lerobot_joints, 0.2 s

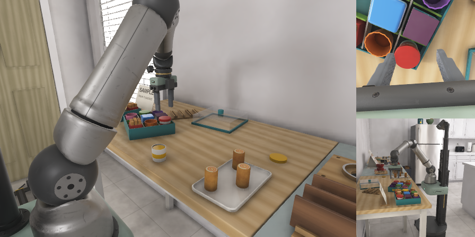R joints 7 34 55 91 -29 70 -43, 497 272 108, 1 0 -100, 99 11 1, 64. Torso joints 425. Base. Camera -39 -409 339, 63 71 -31, 74 -67 -1
{"j1.pos": 7.1, "j2.pos": 33.6, "j3.pos": 54.9, "j4.pos": 91.0, "j5.pos": -28.9, "j6.pos": 70.2, "j7.pos": -43.1, "grip.pos": 58, "t1.pos": 424.9, "forward.pos": 0.0, "left.pos": 0.0, "turn_left.pos": 0.0}

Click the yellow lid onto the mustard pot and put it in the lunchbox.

{"j1.pos": 14.2, "j2.pos": 30.8, "j3.pos": 54.0, "j4.pos": 94.0, "j5.pos": -26.4, "j6.pos": 69.1, "j7.pos": -44.6, "grip.pos": 59, "t1.pos": 424.9, "forward.pos": 0.1, "left.pos": 0.2, "turn_left.pos": 0.0}
